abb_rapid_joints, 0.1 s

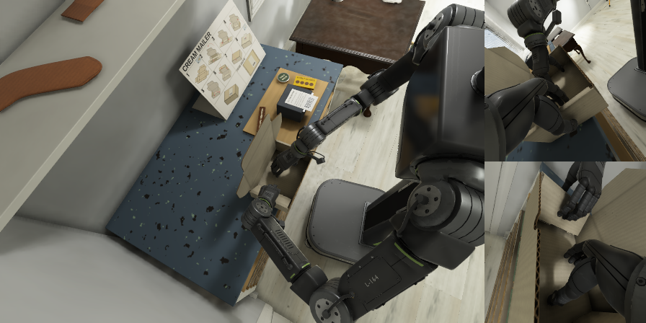R joints 11 17 -54 101 9 -57 11, 388 24 814, 6 -4 -100, 70 71 1, 70, tips 11 -3 104, 18 81 105, 3 78 105, -10 81 102, -23 81 89. L joints 23 46 -47 95 84 -64 -71, 398 166 848, 0 -3 -100, 8 100 -3, 35, tips 13 -18 104, 18 -65 105, 4 -67 105, -10 -65 102, -23 -64 91. Torso joints 833. Base. Camera 313 391 1759, 25 -34 -91, -94 -31 -14
T_ROB_R: MoveAbsJ [10.9,17.5,-54.1,100.9,8.6,-56.6,10.7], vmax, fine, tool0;
T_ROB_R: g_MoveTo 70.1;
T_ROB_R: Set_thumb [10.6,-3.1,104.4];
T_ROB_R: Set_index [18.2,81.0,104.9];
T_ROB_R: Set_middle [3.3,78.2,104.7];
T_ROB_R: Set_ring [-10.4,81.0,102.4];
T_ROB_R: Set_little [-23.3,81.3,89.2];
T_ROB_L: MoveAbsJ [22.8,45.6,-47.4,95.1,84.5,-63.6,-70.7], vmax, fine, tool0;
T_ROB_L: g_MoveTo 35.2;
T_ROB_L: Set_thumb [12.8,-17.8,104.0];
T_ROB_L: Set_index [17.8,-64.6,105.3];
T_ROB_L: Set_middle [3.6,-66.6,104.9];
T_ROB_L: Set_ring [-10.4,-64.8,102.1];
T_ROB_L: Set_little [-23.1,-64.4,91.5];
Set_torso [833.0];
Set_base [0.0,0.0,0.0];

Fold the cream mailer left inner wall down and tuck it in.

T_ROB_R: MoveAbsJ [10.7,17.5,-54.2,99.4,8.6,-55.4,10.6], vmax, fine, tool0;
T_ROB_R: g_MoveTo 67.6;
T_ROB_R: Set_thumb [12.6,0.0,104.7];
T_ROB_R: Set_index [17.9,79.0,105.6];
T_ROB_R: Set_middle [3.0,79.7,105.6];
T_ROB_R: Set_ring [-10.3,80.4,102.3];
T_ROB_R: Set_little [-23.4,81.4,89.3];
T_ROB_L: MoveAbsJ [24.0,44.6,-49.6,95.3,79.1,-63.9,-66.9], vmax, fine, tool0;
T_ROB_L: g_MoveTo 27.3;
T_ROB_L: Set_thumb [12.7,-21.7,103.5];
T_ROB_L: Set_index [17.8,-60.4,105.3];
T_ROB_L: Set_middle [3.6,-63.2,105.1];
T_ROB_L: Set_ring [-10.4,-63.7,102.0];
T_ROB_L: Set_little [-23.1,-60.9,91.5];
Set_torso [832.1];
Set_base [0.0,0.1,0.0];
